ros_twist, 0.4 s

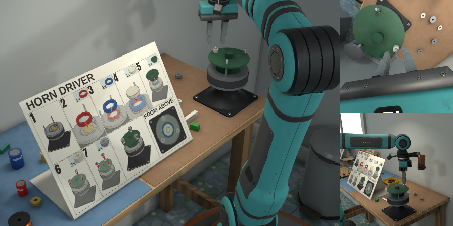R 425 -179 197, -1 0 -100, 51 86 0, 30. Base. Camera -501 712 818, 65 -50 -58, -61 -79 0

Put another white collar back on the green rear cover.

twist: {linear: {x: 0.020, y: 0.152, z: -0.003}, angular: {x: 0.01, y: -0.01, z: 0.92}}
gripper: {position: 0.030}
cmd_vel: {linear: {x: 0.000, y: 0.000}, angular: {z: 0.000}}
